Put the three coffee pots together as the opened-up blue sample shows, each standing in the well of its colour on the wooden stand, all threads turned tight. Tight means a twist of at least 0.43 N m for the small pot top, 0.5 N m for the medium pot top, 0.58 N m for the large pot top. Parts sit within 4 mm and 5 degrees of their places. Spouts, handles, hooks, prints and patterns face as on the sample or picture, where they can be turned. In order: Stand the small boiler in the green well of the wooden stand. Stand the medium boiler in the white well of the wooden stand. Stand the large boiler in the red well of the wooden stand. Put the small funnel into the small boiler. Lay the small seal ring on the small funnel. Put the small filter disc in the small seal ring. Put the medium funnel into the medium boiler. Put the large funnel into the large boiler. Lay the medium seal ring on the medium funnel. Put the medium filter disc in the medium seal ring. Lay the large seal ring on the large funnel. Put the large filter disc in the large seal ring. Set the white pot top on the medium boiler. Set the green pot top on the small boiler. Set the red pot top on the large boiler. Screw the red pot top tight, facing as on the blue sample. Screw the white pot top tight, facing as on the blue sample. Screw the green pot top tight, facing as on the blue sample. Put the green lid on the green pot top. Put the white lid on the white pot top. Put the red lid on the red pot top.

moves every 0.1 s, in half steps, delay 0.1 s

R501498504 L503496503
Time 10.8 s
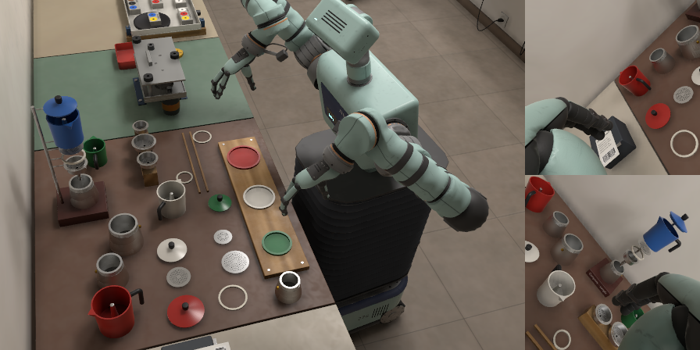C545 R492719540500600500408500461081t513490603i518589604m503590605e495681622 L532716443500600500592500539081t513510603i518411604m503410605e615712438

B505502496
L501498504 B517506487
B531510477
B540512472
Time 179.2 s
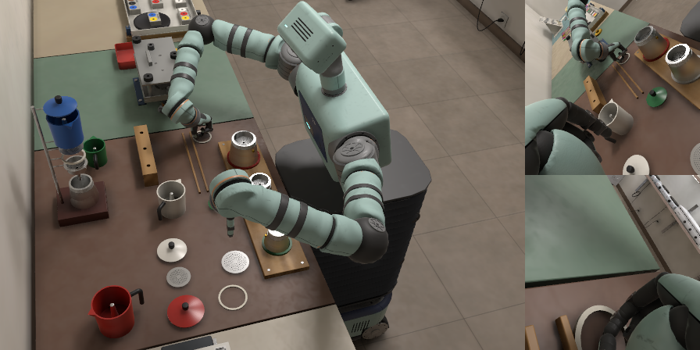C545 R465797584500600500569500572000t515533591i516543592m505537562e465727630 L490733445500600500536500407052t513505604i512416605m505463562e562718421

Rt501502498i501497498m500500498
Rm500500497
hold
R503494501t500502499i500497499m500500497
R503490501
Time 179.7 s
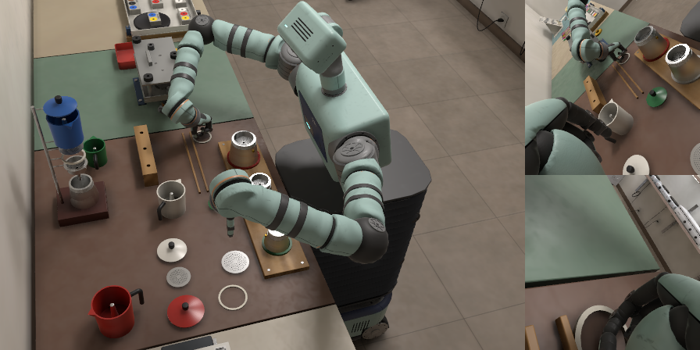C545 R465797584500600500569500572000t515534590i517543591m505537559e465727630 L490733445500600500536500407052t513505604i512416605m505463562e562718421

R501486502
R501476502500508500500
R501464502500520500500
R501448502500530500500i500498499
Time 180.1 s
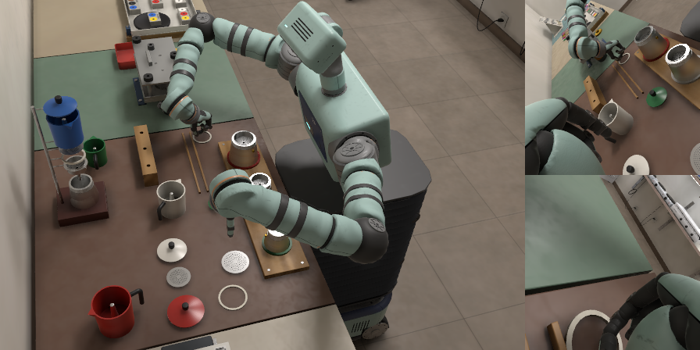C545 R465793584500600500572500569000t515533591i516542592m506537558e466726631 L490733445500600500536500407052t513505604i512416605m505463562e562718421

R503432503500536500500
R506420498500538500500t500502499
R509410490500538500500
R522418472500536500500
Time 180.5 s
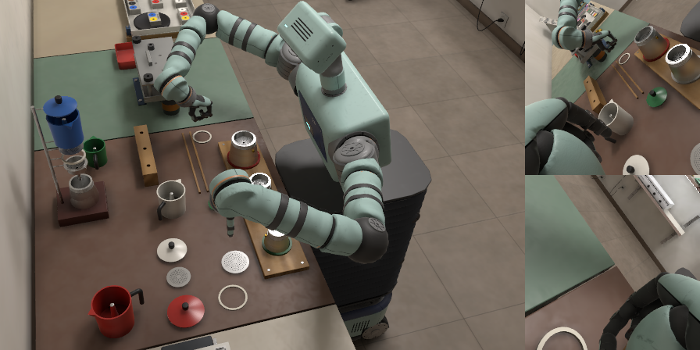C545 R465777583499600500588501547000t514533591i516542592m506537558e468721636 L490733445500600500536500407052t513505604i512416605m505463562e562718421

R539442446501536497500i501499499
R551468427501538497500t501501499
R555488421500538500500e480528465
R559496420497538499500e481532460
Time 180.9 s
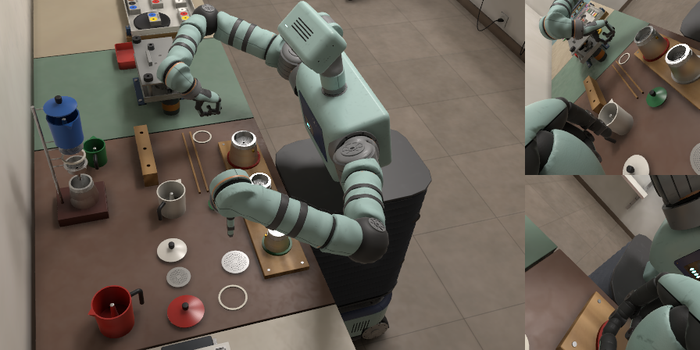C545 R474766570499600501598500520000t515533591i517542591m506537558e467721633 L490733445500600500536500407052t513505604i512416605m505463562e562718421

R560498417497538499500e480532454
R560500417499538498500t500502499
R560500417497538499500
R560500417497538499500
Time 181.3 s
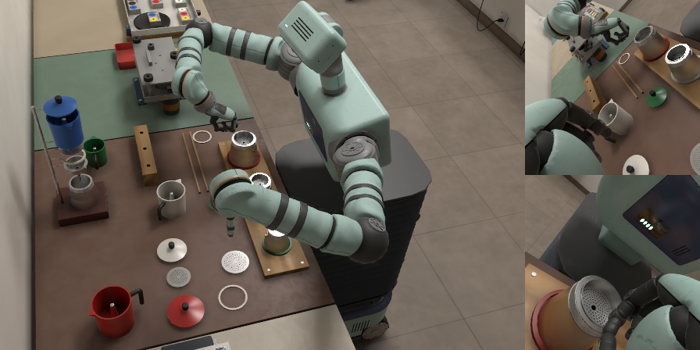C545 R486766552500600501600500492000t515533590i517542591m506537558e463727623 L490733445500600500536500407052t513505604i512416605m505463562e562718421

R561500419497538499500
R561500419498538501500
R560498417497538499500
R556500423497538499500
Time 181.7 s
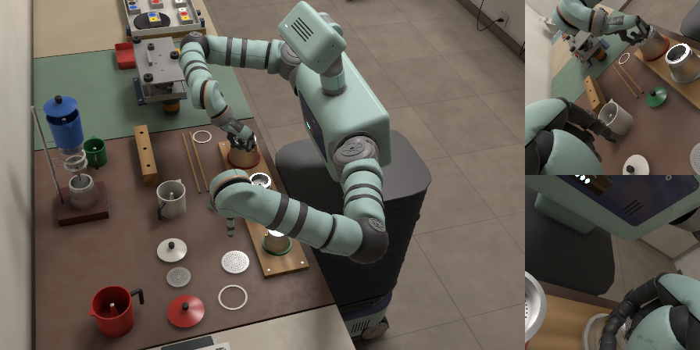C545 R499766533500600501593501464000t515533590i517542591m506537558e461731610 L490733445500600500536500407052t513505604i512416605m505463562e562718421

R551502431497538499500
R542504443496538501500
R534508459496538501500
R522508474497530499500i500498499
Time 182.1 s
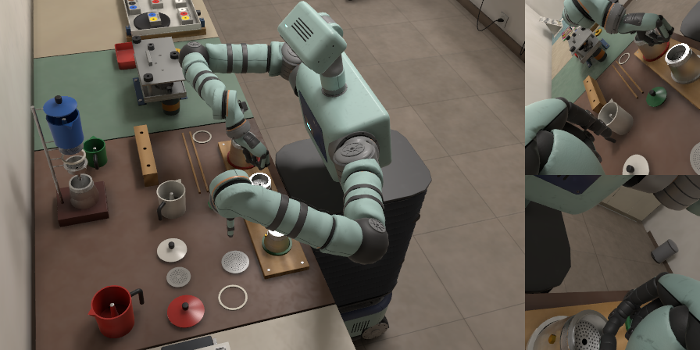C545 R508767518500600501579501438000t515533590i517542591m506537558e461732598 L490734445500600500536500407052t513505604i512416605m505463562e562718421

hold
hold
R503498501498500501500
hold
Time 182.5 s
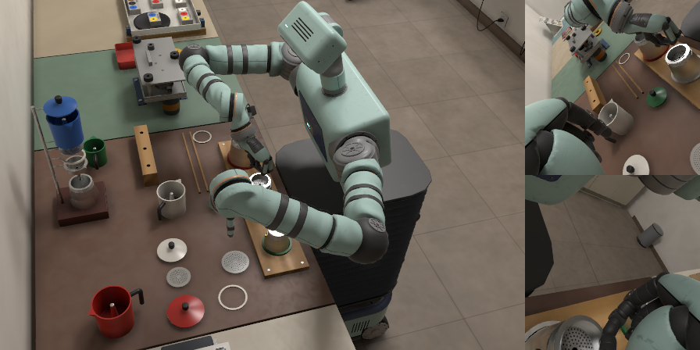C545 R510768516500600500573500431000t515533590i517542591m506537558e461732596 L490733445500600500536500407052t513505604i512416605m505463562e562718421

hold
R497484510500484500500t500499500i500501500
R492472518500468500500t499489504i498512504m500500502
R481474533500462500500t498479505i497525505m500500504
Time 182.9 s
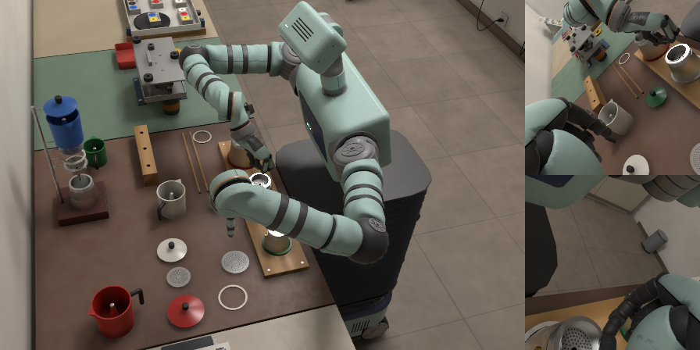C545 R510766517500600500578500437000t515532591i517543591m506537558e461732596 L490733445500600500536500407052t513505604i512416605m505463562e562718421

R469482548500462500500t498475503i496529503m500500504
R462490562500462500500t499482501i497520501
R454496571500462500500
R451498574500462500500
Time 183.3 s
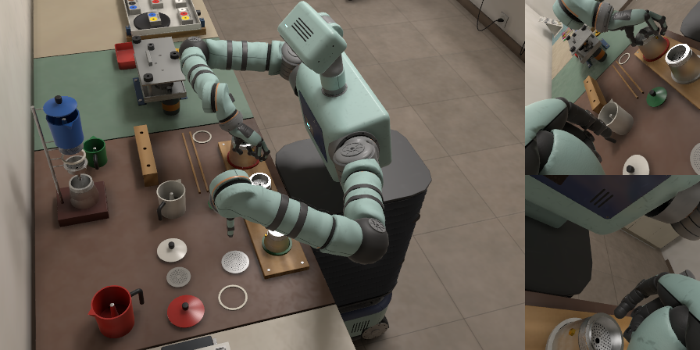C545 R502764528500600499593500463034t513508595i513572596m506537562e461730602 L490733445500600500536500407052t513505604i512416605m505463562e562718421

R449498575503462501500
R450498577503462501500t500499500
R450498577503462501500
R450498577501462502500
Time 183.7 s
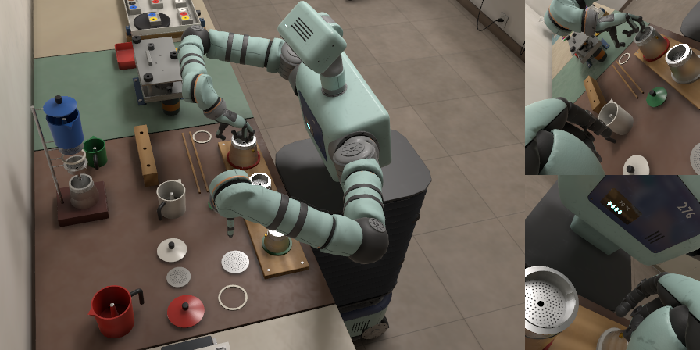C545 R491763544500600499600500491037t513506595i512573596m506537562e461728614 L490733445500600500536500407052t513505604i512416605m505463562e562718421

R450498577501462502500
R450498577503462501500
R450498577503462501500
R450500577503462501500
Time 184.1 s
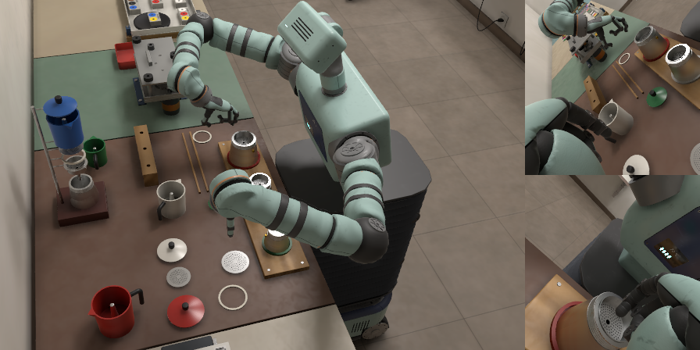C545 R480763561501600499598500520037t513506595i512573596m506537562e464722624 L490733445500600500536500407052t513505604i512416605m505463562e562718421

R450500577503462501500
R452506576501462502500
R454520571501462502500
R464544557503462503500
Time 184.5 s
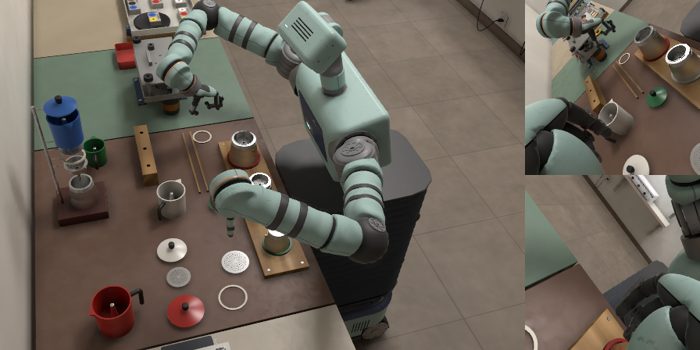C545 R469765577501600499588500547037t513506595i512573596m506537562e468716632 L490733445500600500536500407052t513505604i512416605m505463562e562718421

R476564537503462503500
R488568520501462502500
R498562507501462502500
R501550504501462502500
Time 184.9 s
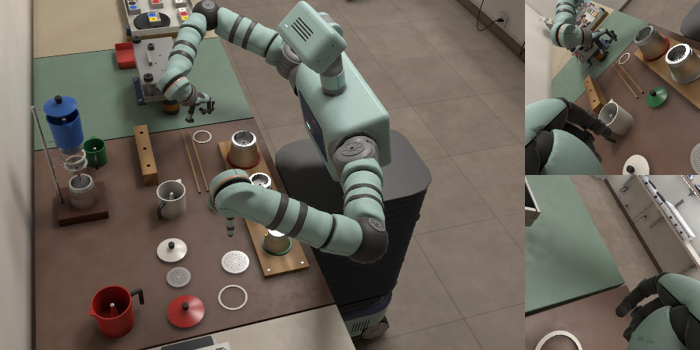C545 R464779584501600500571500570037t513506595i512573596m506537562e468717633 L490733445500600500536500407052t513505604i512416605m505463562e562718421

R501536502501466502500
R503518501499480503500
R503504501498492501500
hold
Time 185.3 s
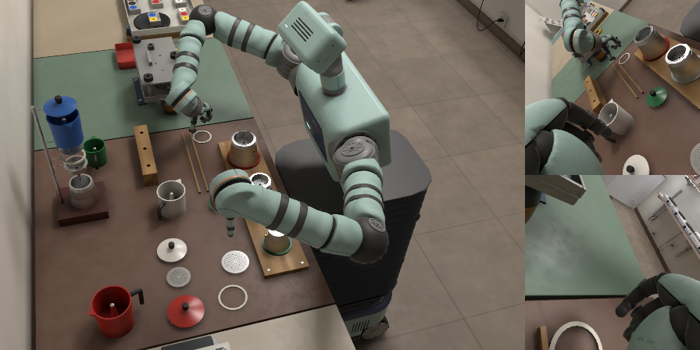C545 R464786584500600500555500583037t513506595i512573596m506537562e466719629 L490733445500600500536500407052t513505604i512416605m505463562e562718421

hold
R503516501
R503536501
R503538501
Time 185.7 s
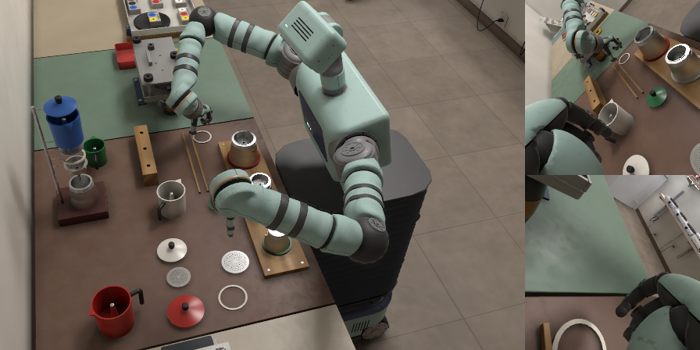C545 R465789584500600500555500584037t513506595i512573596m506537562e466720629 L490733445500600500536500407052t513505604i512416605m505463562e562718421

R503530501
R503516501
R503504503
hold
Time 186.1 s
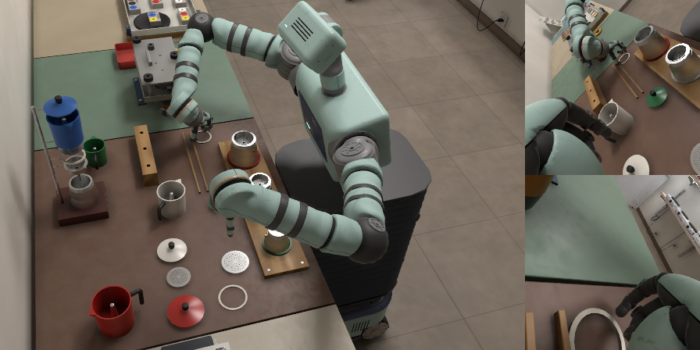C545 R465795584500600500555500584037t513506595i512573596m506537562e465724628 L490733445500600500536500407052t513505604i512416605m505463562e562718421

hold
R501502502
R499506503
R501506502
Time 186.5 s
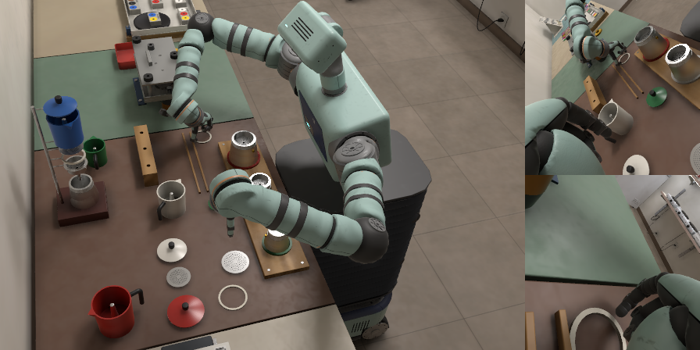C545 R465795584500600500555500583037t513506595i512573596m506537562e465724628 L490733445500600500536500407052t513505604i512416605m505463562e562718421

R501508502
hold
hold
hold
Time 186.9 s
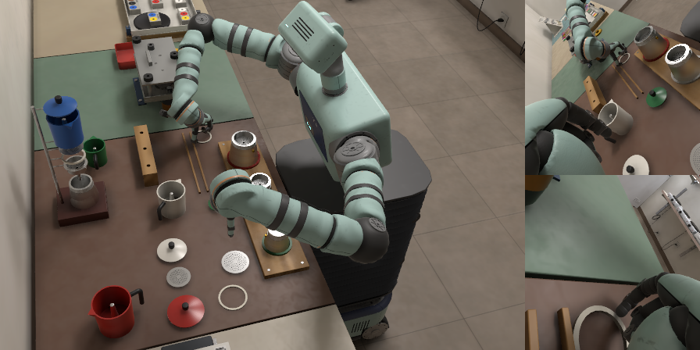C545 R465796584500600499555501584036t512507594i512573596m506537562e465725628 L490733445500600500536500407052t513505604i512416605m505463562e562718421

Rt501504496i500496495
hold
Ri500496497
Rt501501500i501497501
Rt500503500i501493501m500500499
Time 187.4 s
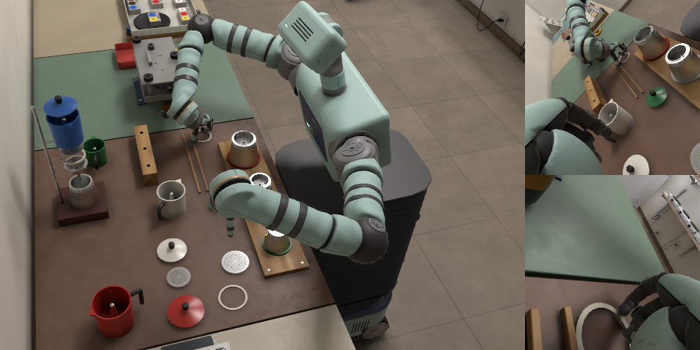C545 R465797584500600500555500584034t512509591i512573592m506537562e465725628 L490734445500600500536500407052t513505604i512416605m505463562e562718421

Rt500506500i501491500m500500497
Ri501491499
Rt500507499m500500497
Rm500500497
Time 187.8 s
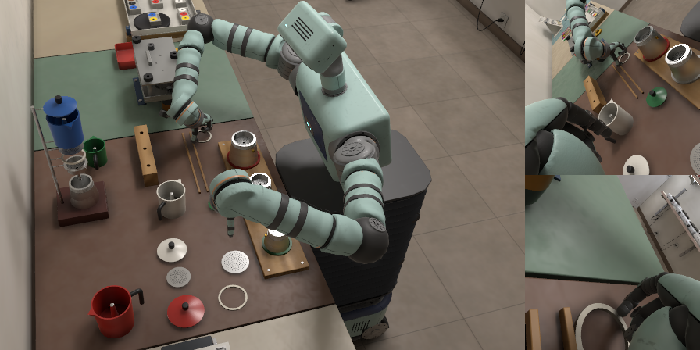C545 R465797584500600500555500583034t512509592i513572593m506537559e465725628 L490733445500600500536500407052t513505604i512416605m505463562e562718421

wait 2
Rm500500497
hold
R501496502
R501490502m500501498
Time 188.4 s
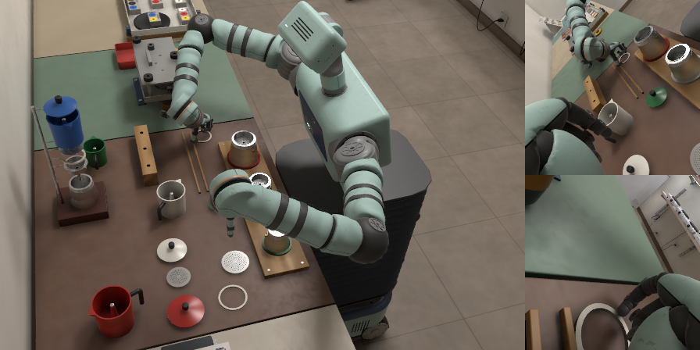C545 R465797584500600500555500583034t512509592i513572593m506537555e465725628 L490733445500600500536500407052t513505604i512416605m505463562e562718421

R503486501
R503476501500508500500
R501464502500518500500
R501448502500526500500
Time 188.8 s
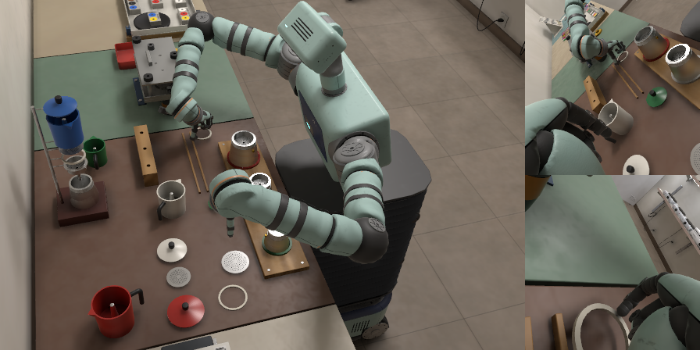C545 R465793584500600500559500581034t512509592i513572593m506538553e465724629 L490733445500600500536500407052t513505604i512416605m505463562e562718421

R503432501500532500500
R506420498500534500500
R510410492500532500500
R522418472502532499500
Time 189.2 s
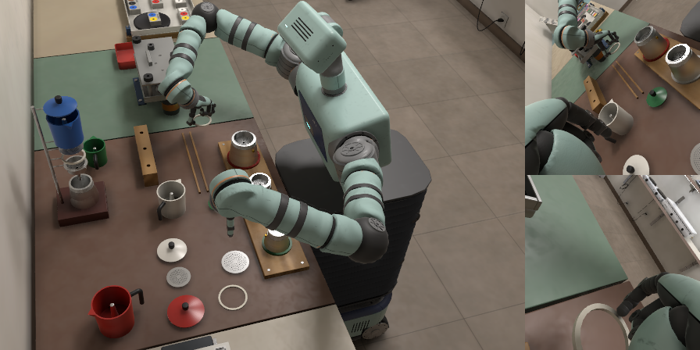C545 R465777583500600500576501565034t512509592i513572593m506538553e468718633 L490733445500600500536500407052t513505604i512416605m505463562e562718421

R539442446502534499500
R551468427500534500500
R555488421499534498500
R559496420499534498500
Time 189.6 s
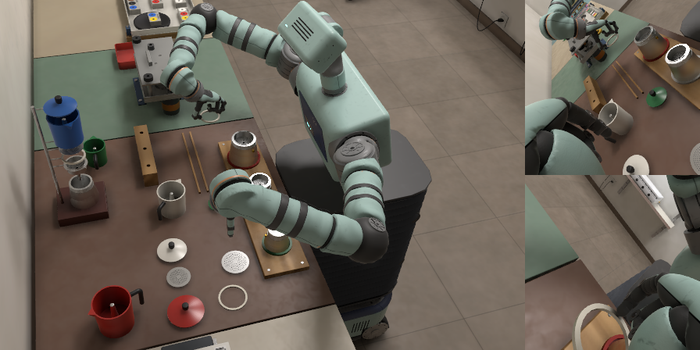C545 R474766570499600500590501543034t512509592i513572593m506538553e467717629 L490733445500600500536500407052t513505604i512416605m505463562e562718421

R561500419499532498500
R560500417497532499500
R560500417497534499500
R560500417497534499500
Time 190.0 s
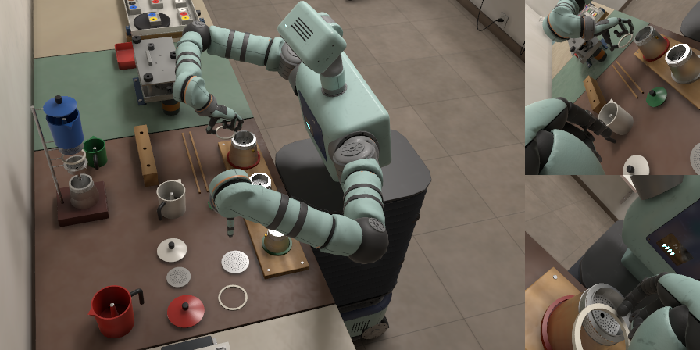C545 R486766552500600501598500519034t512509592i513572593m506538553e462726617 L490733445500600500536500407052t513505604i512416605m505463562e562718421

R560500417497534499500
R561500419497534499500
R559500420498534501500
R556500423498534501500
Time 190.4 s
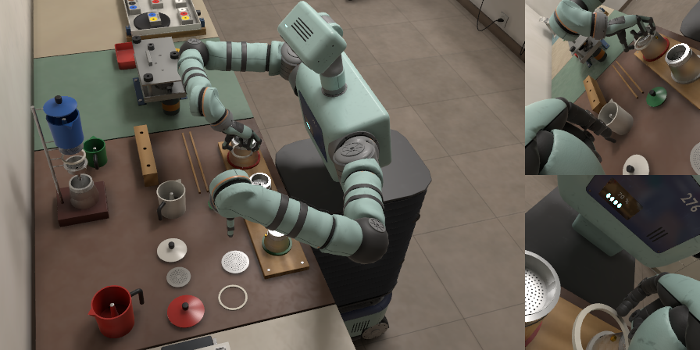C545 R499767533500600501600500494034t512509592i513572593m506538553e461733603 L490733445500600500536500407052t513505604i512416605m505463562e562718421

R551500431497534499500
R542502443497534499500
R533508457497534499500
R522508474496526500500
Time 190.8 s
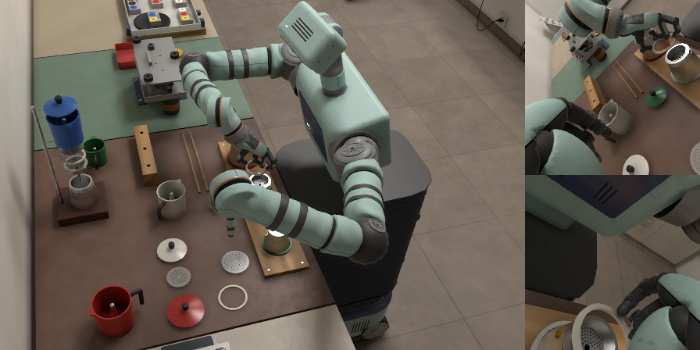C545 R508767519500600501595500468034t512509592i513572593m506538553e462736591 L490733445500600500536500407052t513505604i512416605m505463562e562718421

hold
R504500500498504501500
hold
hold
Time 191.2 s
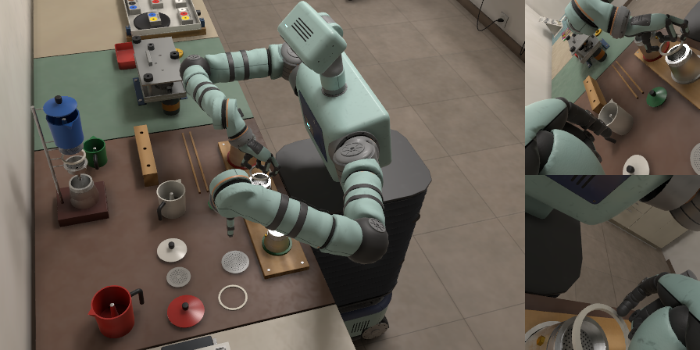C545 R510768516500600500592500460034t512509592i513572593m506538553e462737589 L490733445500600500536500407052t513505604i512416605m505463562e562718421

R503510501502500506500
R504520500505500513500
R504520500506500515500
R504518500505500513500
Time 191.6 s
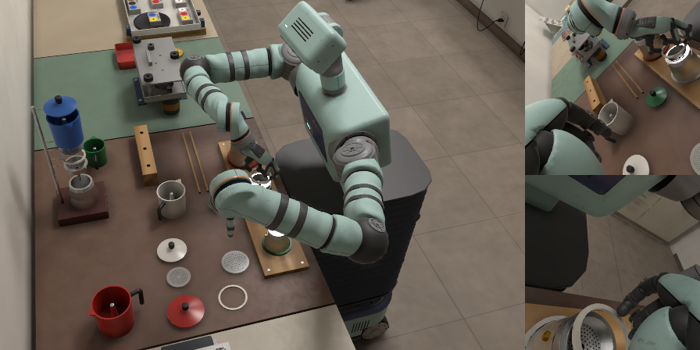C545 R510772516494600503591507460034t512509592i513572593m506538553e463737588 L490733445500600500536500407052t513505604i512416605m505463562e562718421

R503512501504500509500
R501506502
R499502503
hold
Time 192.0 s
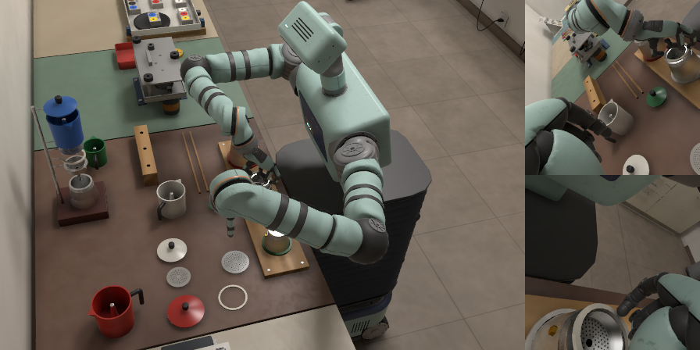C545 R510774516489599505591512460034t512509592i513572593m506538553e463735586 L490733445500600500536500407052t513505604i512416605m505463562e562718421

R498500505499500498500
R495500504499500496500
R495502504495500493500
R498502505494500490500
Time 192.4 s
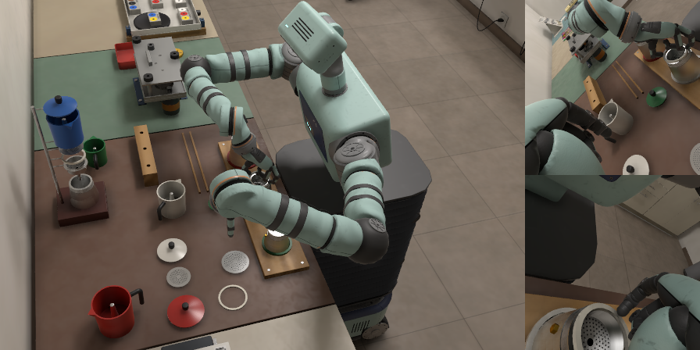C545 R510775516491600504591510460034t513509592i513572593m506538553e463736587 L490733445500600500536500407052t513505604i512416605m505463562e562718421

R500502504495500487500
R499502503496500489500
R501500502498500494500
hold
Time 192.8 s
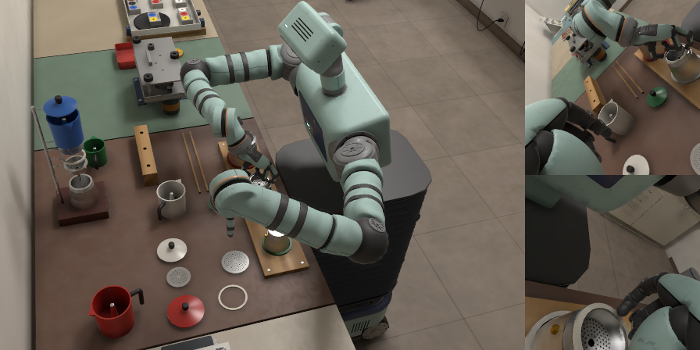C545 R509775516500600500592501460034t513509592i513572593m506538553e462741590 L490733445500600500536500407052t513505604i512416605m505463562e562718421

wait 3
Lt500501500
Lt500502500i500498500
Lt500504499i500496499
Lt500505499i500496499
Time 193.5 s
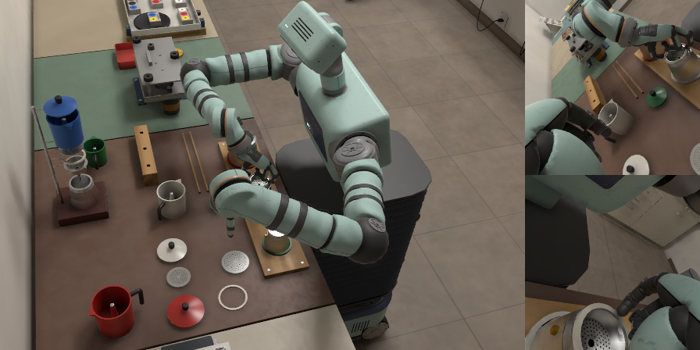C545 R510775516500600500592500460034t513509592i513572593m506538553e462741590 L490733445500600500536500407055t512506604i512415605m505463562e562718421

hold
hold
hold
hold
Rt500505500i501493499 L493512503500488500500t500497501i500503501
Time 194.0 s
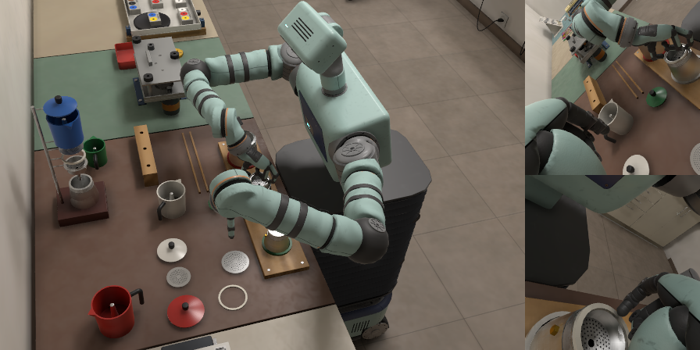C545 R510775516500600500592500460034t513509592i513572593m506538553e462741590 L490733445500600500536500407061t512511603i512412604m505463562e562718421

R501496504t500502500i500498500 L481532505500474500500t500492501i500508500
R501494502t500499501i500501501 L473548508500470500500t500490498i500512495
R501492502t501499501i500502502 L467558508500472500500t500489493i500512490
R503492503t501497503i500503503 L460570507500472500500t500492492i500504494
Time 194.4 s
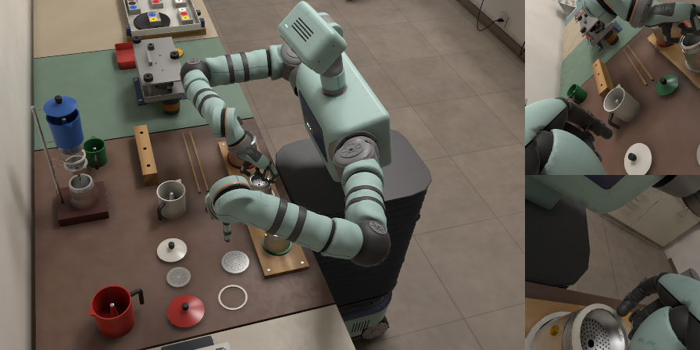C545 R509775516500600500592500460034t512508592i513572594m506538553e462741590 L486741446500600500550500413049t512504604i512421604m505463562e564720420

R501492504t500496504i500502503m500499504 L456578508500470500500t500497495i500502495
R501486502m500499506 L454582509499470503500t500497498i500501499
R501480502m500499506 L452584510499472503500t501494500i501507499m500500499
R503470503t500499501m500500505 L454584509500472500500t500498499i500501500m500500501e472532500
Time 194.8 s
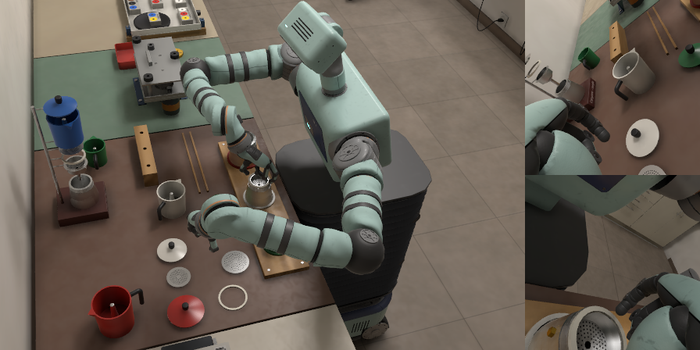C545 R509773516500600500592500460039t513505596i513575597m506537556e462740590 L476758447501600500568499427038t513496597i513427596m505463562e561726419

R500462506m500500504 L454582509500470500500t500495499i500504500m500500499
R485462523499508498500 L459572509499470503500t500493499i501506499m500500497
R468468544499518498500 L465564509499472503500t500491499i501508499m500500497
R454468565500524500500 L469552510498472501500t501494499i501505499m500500497
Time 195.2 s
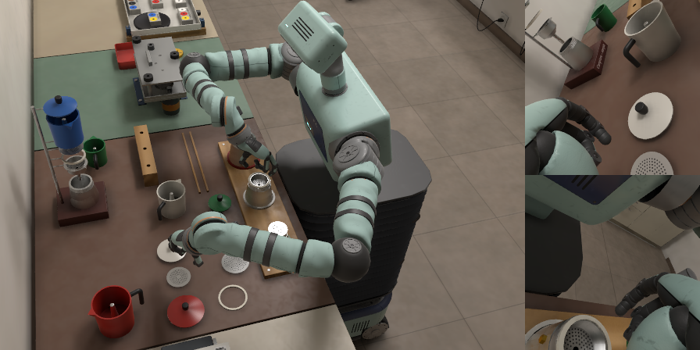C545 R508766518500600500591500457040t513504597i513575597m506537562e462736592 L466776448501600500583500444030t513490596i513432596m505463561e555733420

R446468576500524500500 L477538507498474501500t500507498i499492499m500500503
R443468580500522500500 L489516504499484503500i499490500
R441468580502522499500 L499502503i499492500
R441468580502522499500
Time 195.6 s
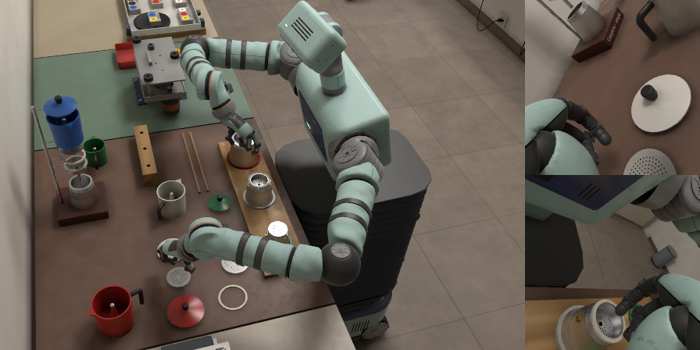C545 R496760533500600499581499442040t513504597i513575597m506537562e461734613 L460785450500600500591500459031t513490595i513430595m505463561e552737420

R442468582501522502500
R440468583503522501500
R439468581502522499500
R439466581500522500500
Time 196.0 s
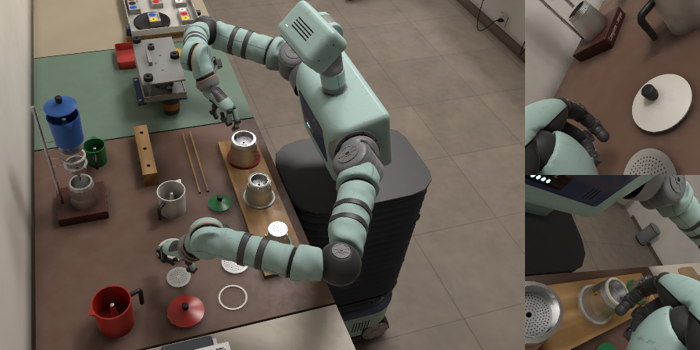C545 R483753551500600500570500429040t513504597i513575597m506537562e467730636 L461786450500600500591500459036t513494594i513428595m505463562e552737420

R440466583502522499500
R439468581502524499500
R439468581501524502500
R439466581501522502500
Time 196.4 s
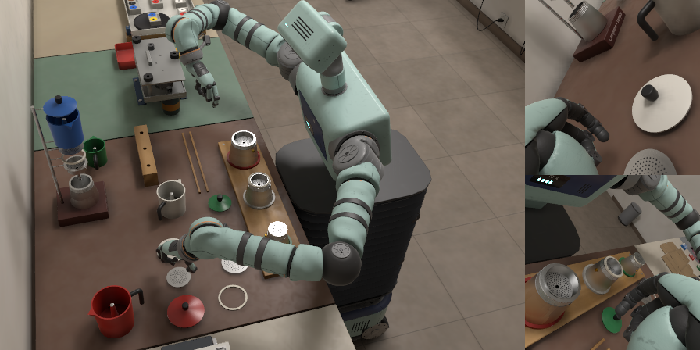C545 R470746569501600499557499418040t513504597i513575597m506537562e477725652 L460785450500600500591500459036t513494594i513427595m505463562e552737420

R439468581502522499500
R439468581502522499500
R440468579503522501500
R444470573501522502500
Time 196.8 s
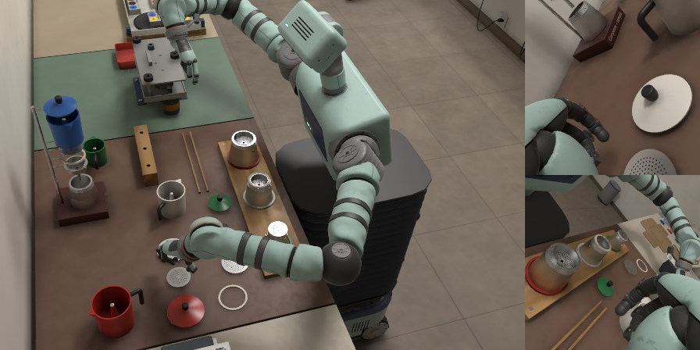C545 R456740587501600499542499409040t513504597i513575597m506537562e486721660 L460785450500600500591500459036t513494594i513427595m505463563e552737420

R452474565501524502500
R462478553503524501500
R472484539502522499500
R484490521 L502498499
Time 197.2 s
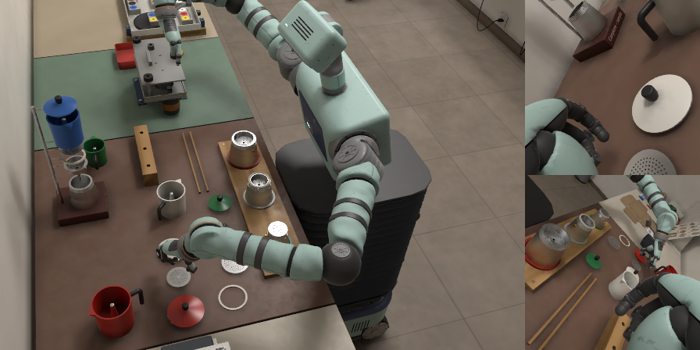C545 R445734602500600500525500403040t513504597i513575597m506537562e491718663 L460785450500600500591500459036t513494594i513427595m505463563e552737420

R497496508501504502500
hold
hold
hold
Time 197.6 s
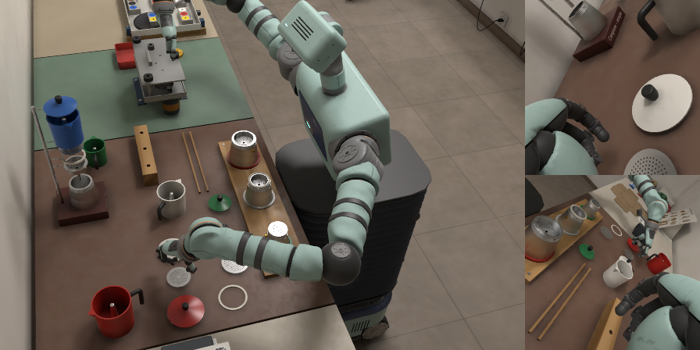C545 R443733605500600500519500402040t513504597i513575597m506537562e492718664 L460786450500600500591500459036t513494594i513427595m505463563e552738420

hold
R502496499 L502498499
R503496497 L503498497500498500500
hold
hold
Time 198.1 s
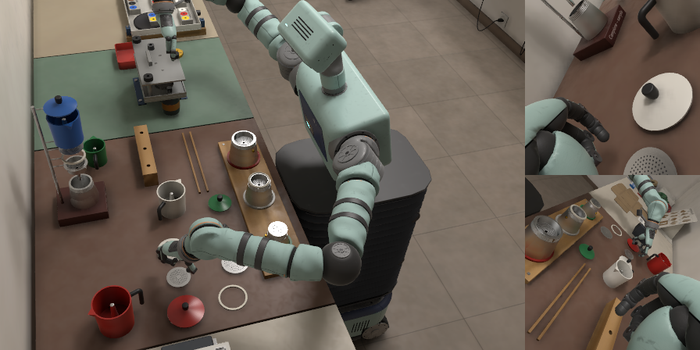C545 R443733604500600500519500402040t513504597i513575597m506537562e491718664 L460786449500600500592500460036t513494594i513427595m505463563e552737420

R503498501
hold
L503508501
L504526500
L504536499
